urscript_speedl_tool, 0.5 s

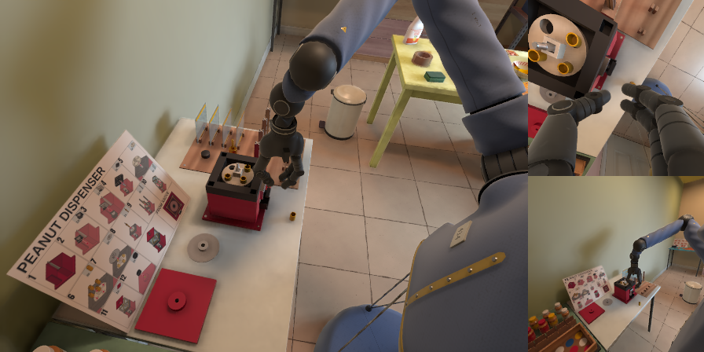R 70 617 549, 1 100 0, 98 -1 20, 17, tips 0 -20 177, 15 19 178, -15 19 178. Base. Camera 788, 4 74 67, 100 -5 0

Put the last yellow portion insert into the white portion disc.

speedl(in_tool([-0.044, 0.089, 0.171, 0.03, 0.02, -0.67]), a=5)
rq_move(227)
set_thumb([0.000, 0.000, 0.000])
set_index([0.000, 0.000, 0.000])
set_middle([0.000, 0.000, 0.000])
set_base([0.000, 0.000, 0.000])
